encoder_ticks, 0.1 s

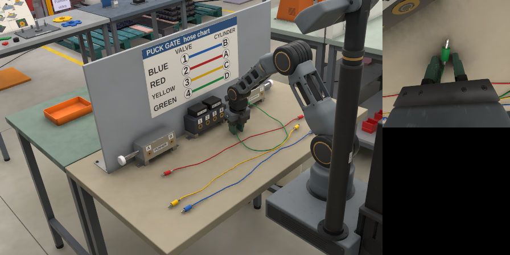R joints 4 30 104 -2 36 7, 545 -40 15, 16 -3 -99, -18 -98 0, 28. Torso joints 493. Base. Camera -538 1022 911, 69 -53 -50, -64 -76 -9
2097,2392,3230,2030,2463,2132,28,493,0,0,2048

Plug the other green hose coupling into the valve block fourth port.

2092,2396,3227,2005,2465,2240,28,493,0,0,2048
